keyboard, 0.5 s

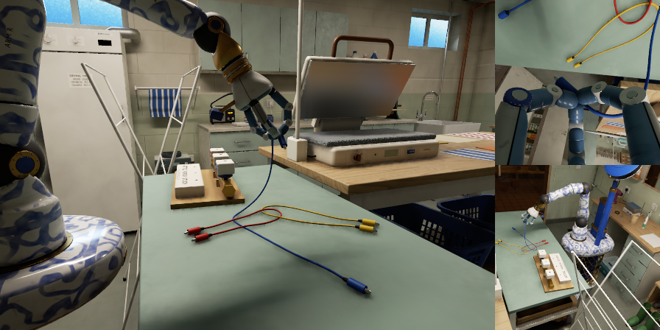R 71 79 617, 56 83 -1, 19 -12 97, 1, tips 0 -8 130, 9 2 134, -7 2 134. Base. Camera 298, 0 23 97, 100 1 0

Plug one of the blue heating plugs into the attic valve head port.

> a61 r7 w102 i23 e14 l4 x1 index -1 0 -1
